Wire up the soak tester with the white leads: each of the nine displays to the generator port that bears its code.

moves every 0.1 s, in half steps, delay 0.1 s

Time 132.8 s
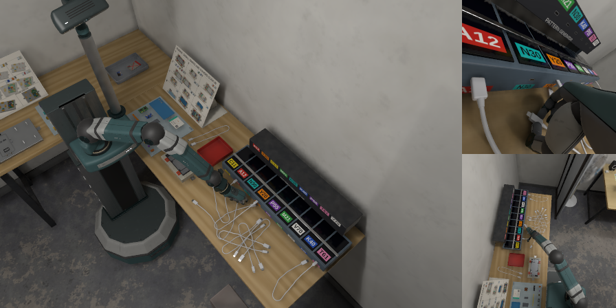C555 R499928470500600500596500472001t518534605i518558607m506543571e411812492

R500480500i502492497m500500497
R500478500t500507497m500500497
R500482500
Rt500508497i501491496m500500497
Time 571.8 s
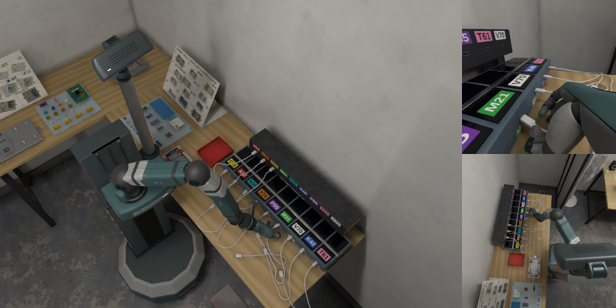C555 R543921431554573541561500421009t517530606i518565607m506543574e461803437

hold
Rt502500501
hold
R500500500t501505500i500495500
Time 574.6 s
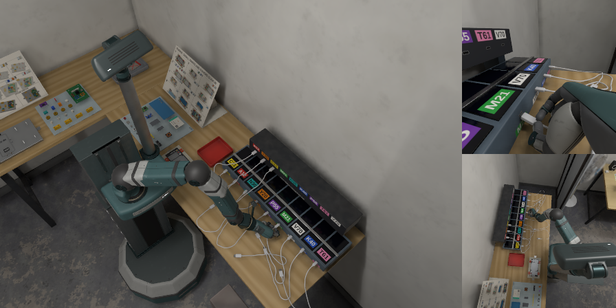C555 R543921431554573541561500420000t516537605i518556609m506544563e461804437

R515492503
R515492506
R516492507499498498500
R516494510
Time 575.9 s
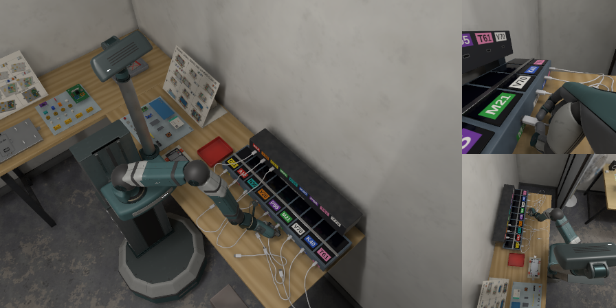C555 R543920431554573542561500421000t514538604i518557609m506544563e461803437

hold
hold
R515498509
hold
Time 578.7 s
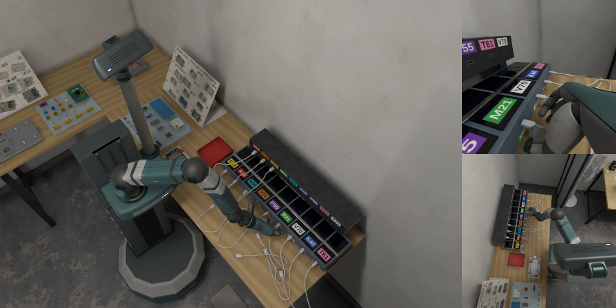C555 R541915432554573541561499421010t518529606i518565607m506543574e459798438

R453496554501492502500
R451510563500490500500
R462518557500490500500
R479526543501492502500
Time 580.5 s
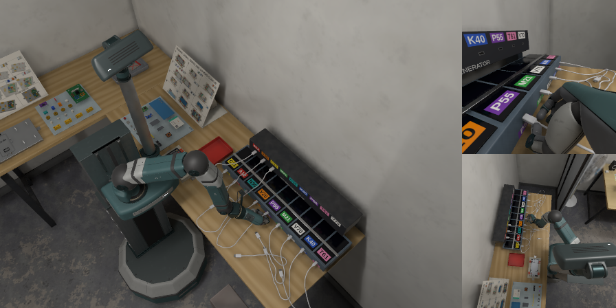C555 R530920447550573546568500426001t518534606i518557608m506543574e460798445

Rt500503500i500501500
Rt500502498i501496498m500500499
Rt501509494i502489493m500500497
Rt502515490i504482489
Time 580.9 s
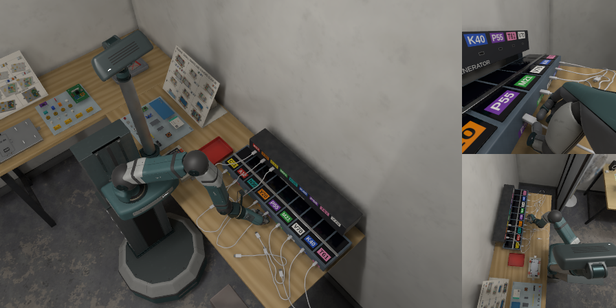C555 R530920447550573546568500426000t517536606i518557608m506543574e460798445

Rt502517489i504482488m500500497
Rt502518489i504481488m500500497
Rm500500497
Rm500500497
Rm500500497
hold
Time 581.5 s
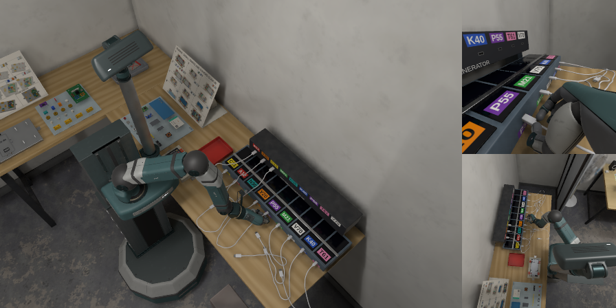C555 R530920447550573546568500426000t517535607i518556609m507544568e460798444

Rm500500497
R501500502
R506500501
R508500501m500501498
R511500501
R513500503
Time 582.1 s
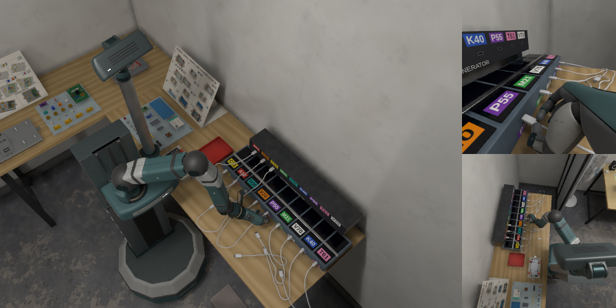C555 R530920447550573546568500426000t517535607i518556609m507544564e460798444

R514500504
hold
hold
hold
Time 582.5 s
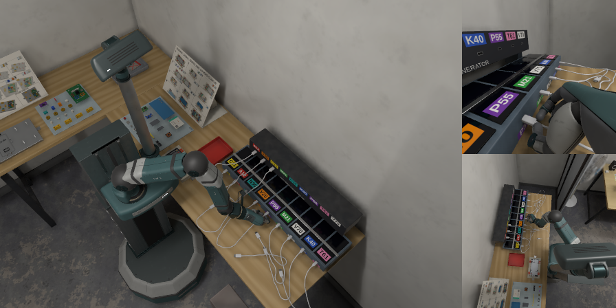C555 R531920447550573546568501426000t516535606i518557609m507545563e460798444

R508500504t502510495i502490494
R506502501t501500500i500499500
R504502499t500498500i500502500
R500502497t500495501i499504500
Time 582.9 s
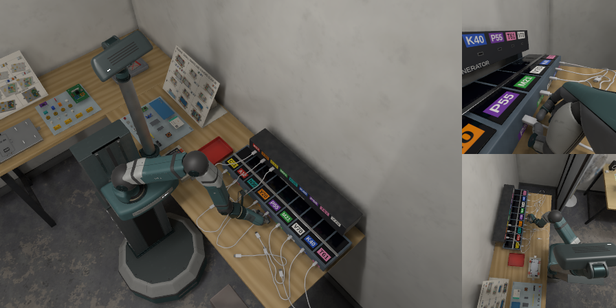C555 R531920447550573546568500426000t516535606i518557609m507545563e460798445

R498500494t500493500i499509499m500499503
Rt501495501i499509499m500500506
Rt501498500i499504499m500499507
Rt501500500m500500506
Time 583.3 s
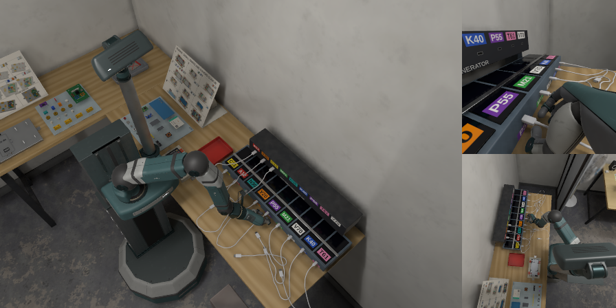C555 R531920447550573546568500426010t516529606i517565608m507544566e460798444

Ri500498500m500500505
R500500500i500499500
hold
Rm500500501
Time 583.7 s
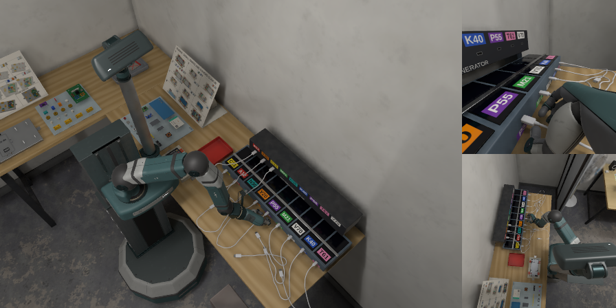C555 R531920447550573546567500426010t517529606i517565608m507544573e460798444

hold
R499500498
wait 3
R499494498500500500500t500495501i500505500
R497486497
R492476494500502500500t500496500
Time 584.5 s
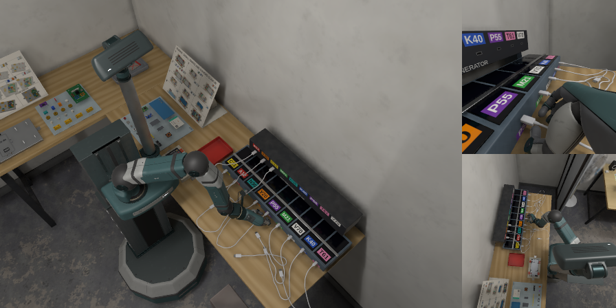C555 R531920446550573546567500426011t517528607i517566608m507544574e460798444

R488470489
R487472490500502500500
R491478492500502500500
hold
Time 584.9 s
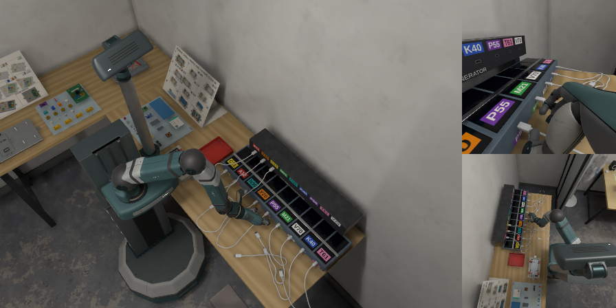C555 R529914445551573545566500425017t517525607i517570608m507544574e457793443

R499496498
hold
hold
B501500500
B510500500
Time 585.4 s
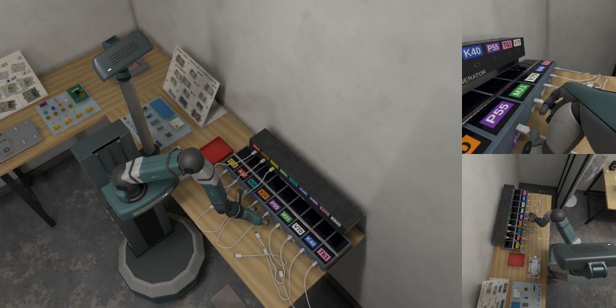C555 R528913444551573545566500425017t517525607i517570608m507544574e457792443

B524500500
B537500500
B539500500
B531500500
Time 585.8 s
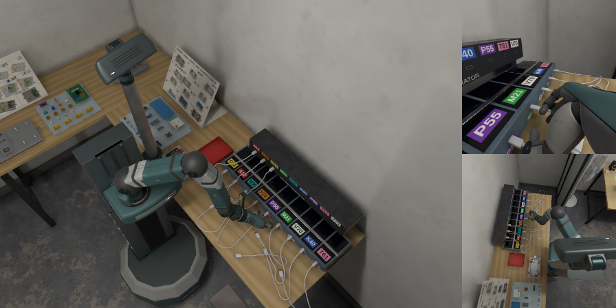C555 R534913438551573545566500425017t517525607i517570608m507544574e462792437

B516500500
hold
hold
hold
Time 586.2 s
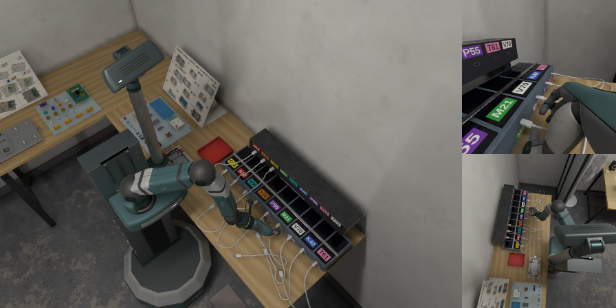C555 R539913431551573545566500425017t517525607i517570608m507544574e467792430

hold
R499500498496496501500
R493500498490492503500
R488502495479486506500
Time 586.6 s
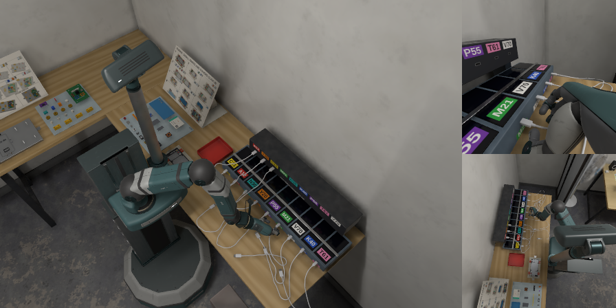C555 R539913431550574545567499426017t517525607i517570608m507544574e467792430

R484504493470478511500
R480506491460470514500
R474506490453462518500
R471508490451458519500
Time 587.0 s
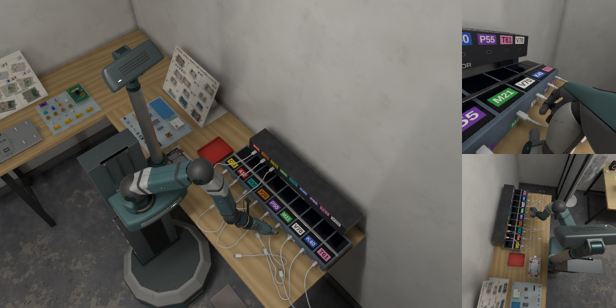C555 R535914430539585535577491437017t517525607i517570608m507544574e466789430

R471506490450454521500
R470508488450452521500
R470510488450450521500
R471510490453450518500
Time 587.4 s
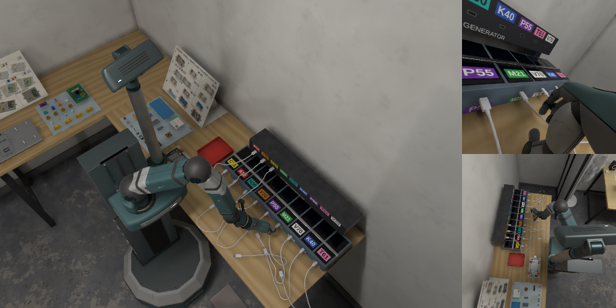C555 R529916426519598511594485470017t517525607i517570608m507544574e463786429

R472512492456452518500
R477510493464458516500
R481508495472466513500
R486506496481476508500
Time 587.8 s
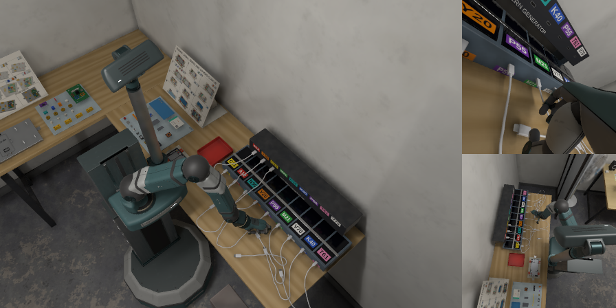C555 R522919423507598484600494507017t517525607i517570608m507544574e462784430

R492504496487484506500
R496502498
R500500500498498501500
R500500500
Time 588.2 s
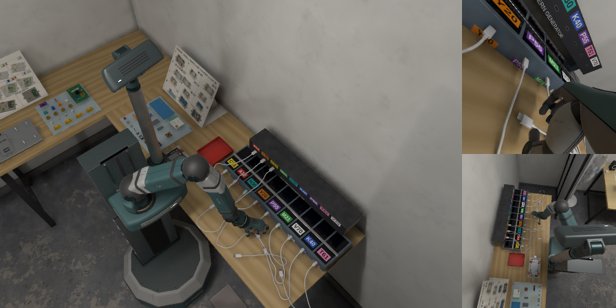C555 R520919422505597475598500520017t517525607i517570608m507544574e462784430

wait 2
R503506497t500502499i500498499
R506514495t500505498i500495498m500500498
R508522494t500502499i500498499m499500500
R508528494t500504499i500496499m500500498
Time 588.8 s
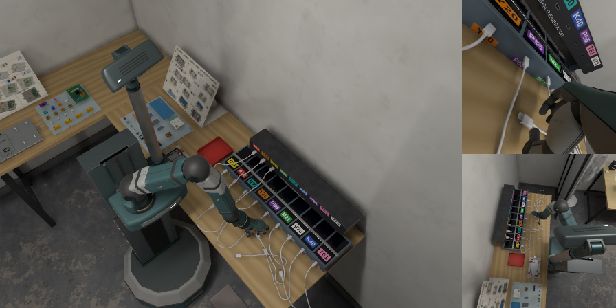C555 R521921422505597475598500520014t517526606i517568607m507544574e463785430

R506526495500500500500t500498501i500501501m500500501
R503522497
R499516498m500500502
R497510500
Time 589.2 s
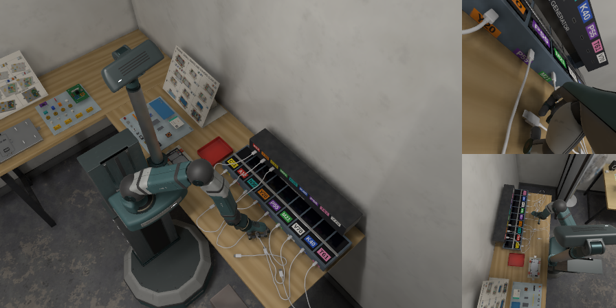C555 R522926421505597474598500519013t517527606i517567607m506544573e466790429

R500504500
hold
hold
Rt500505500i500496501
hold
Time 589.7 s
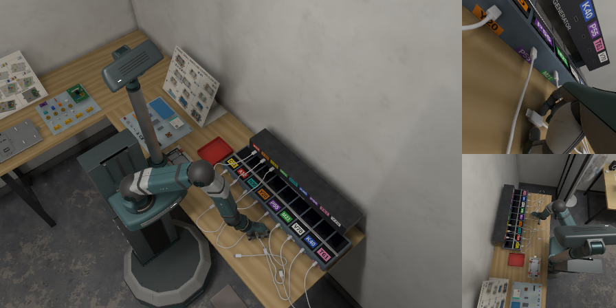C555 R522927421505597475598500519014t517526606i518567607m506544574e467791429

Ri500496501
Ri501496500
Rt501502500i501495500
Rt500498500
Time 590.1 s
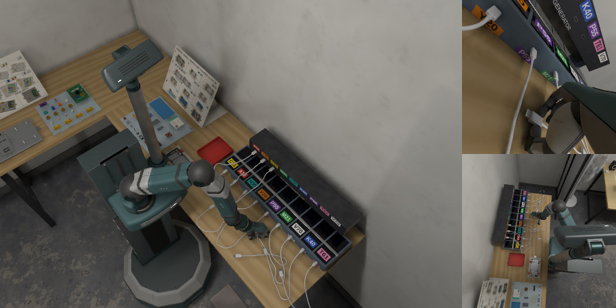C555 R522927421505597475598500519007t517531606i518562607m506544574e467791429

Ri499500500
Rt500502499i500498499m500500499
Rt501507498i501495498m500500497
Rt501509497i501493497
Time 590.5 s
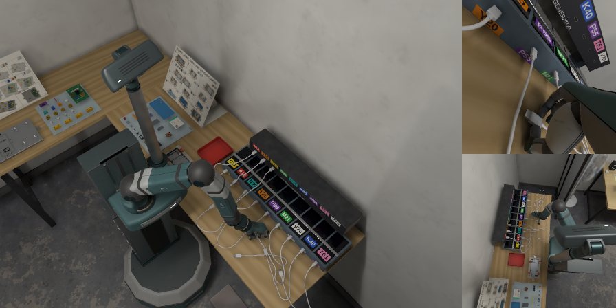C555 R522927421505597475598500519006t517531606i518561607m506544574e467791429

R499500498i501493497m500500497
R499498498i501492497m500500497
R499492498t500506498m500500497
R500482500t500503499i501494497m500500497
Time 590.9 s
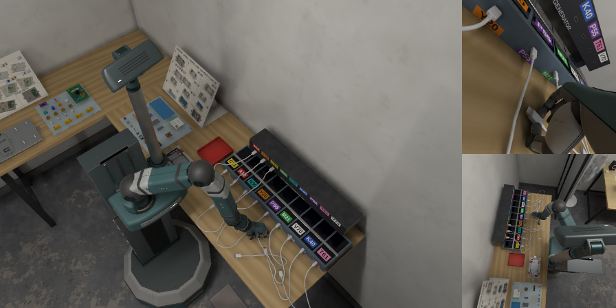C555 R522927421505597474598500519003t518534605i518560607m506544570e467791429

R500478500t500501500i501496498m500500497
R500482500m500500497
R500490500m500500497
hold
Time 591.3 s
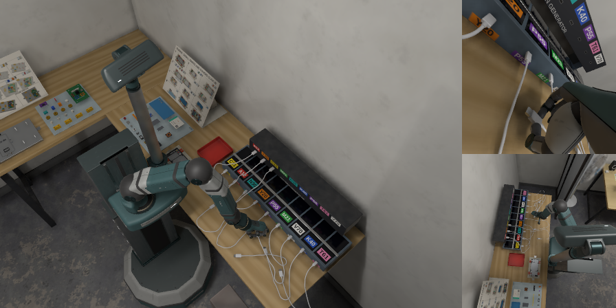C555 R522923421505597474598500519004t518533606i518560608m507544566e465788429

R499498498
Rt499502499m500501499
hold
hold
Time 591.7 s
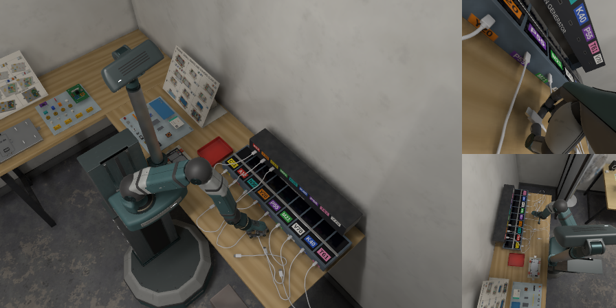C555 R522923421505597474598500519004t518533606i518560608m507544564e464787429

R499500498504506499500t499501499
R496500495508512501500i500497498
R492502491516522500500m500500501
R489502486524534498500
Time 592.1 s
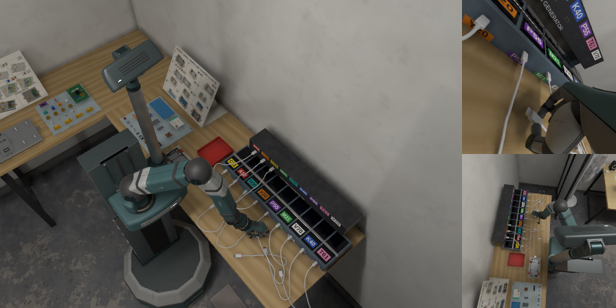C555 R522923421503598478599500514004t518533606i518560608m507545564e464787429

R486502483532546497500m500500502
R484502480536552496500t499500500
R483506483535552495500
R486510489532548495500
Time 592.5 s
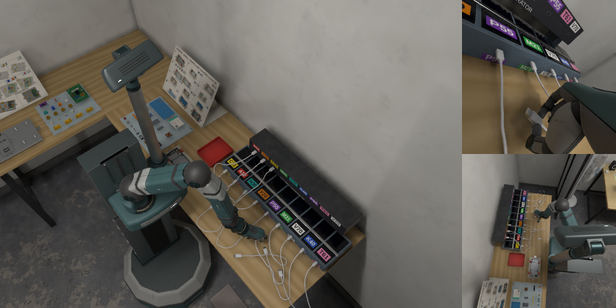C555 R519924418502600500598498480005t517533606i518560608m506545566e464787425

R491514495529542492500m500499501
R495514497527540488500
R496512501530542483500
R498510504532544476500
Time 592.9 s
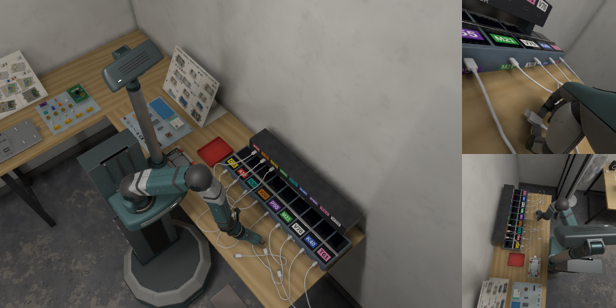C555 R517926418512597520587499451005t517532606i518560607m507544567e465790423

R499508506534546469500t501501499i501496498
R498506504539546466500
R500504503536538465500t501502499m500501499
R500502503530530468500m500501498
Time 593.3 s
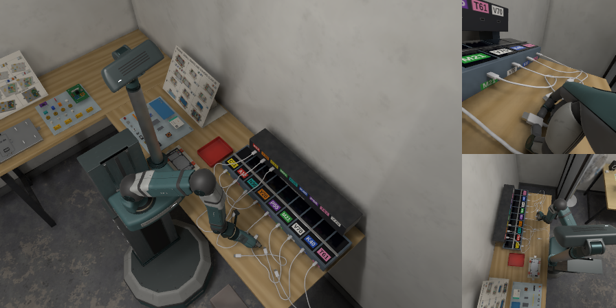C555 R518927420541584536567499426004t518532606i518560607m507544567e468796422

R500502503521520475500t500503499i501495498
R501502502513512484500m500500498
R500502500506506492500m500500498
R500500500t500501499i500497498
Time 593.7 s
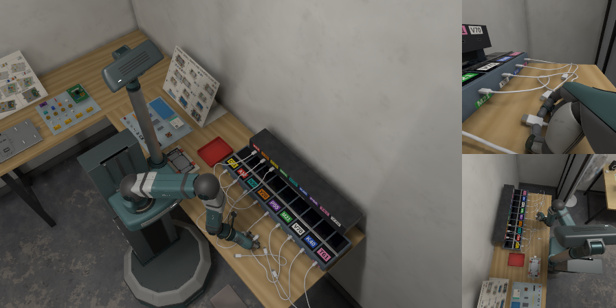C555 R519927420558571540557500418005t518532607i519559607m507545564e471803421

Rm500500501
Rm500500502
hold
R500498500t500502499
R500494500i501496498
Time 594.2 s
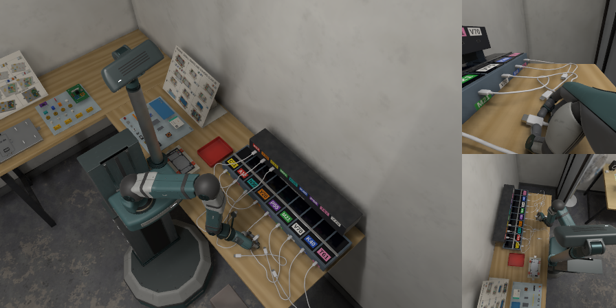C555 R519927420558571540556500417005t518532606i518560607m507545565e471803421

R500488500m500500499
R500480500
R500480500498500501500
R500484500
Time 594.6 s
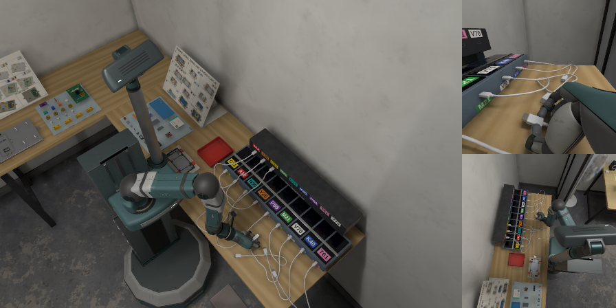C555 R519924420558571540556500417005t518532606i519560607m507545565e470801422

R500490500498500501500
hold
hold
R500500500500500500500
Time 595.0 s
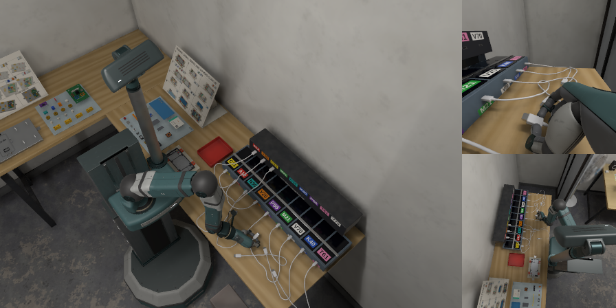C555 R519922420557572540557500418005t518532606i519560607m507545564e469798422

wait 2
R500502500498500501500
R500506500497498503500
R502512499497498503500
R502518499498498504500
R500520500498498504500
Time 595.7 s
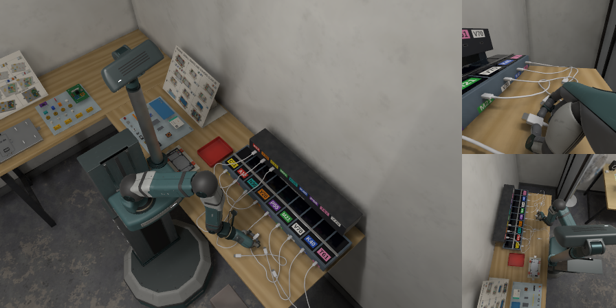C555 R519924420556573539558500418005t518532606i519560607m507545564e470799422

R500514500
R500508500
hold
hold
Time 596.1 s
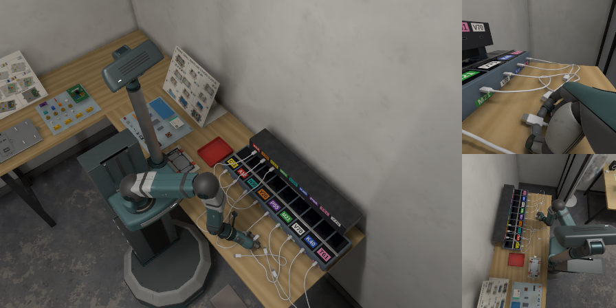C555 R519927420554574539559500419005t518532606i519560607m507545564e471802422

Rm500500499
Rt500501499i500498499
Rt500499500i500501500m500500501
Rt500497500i500502500m500500501
Rt500495501i500504500
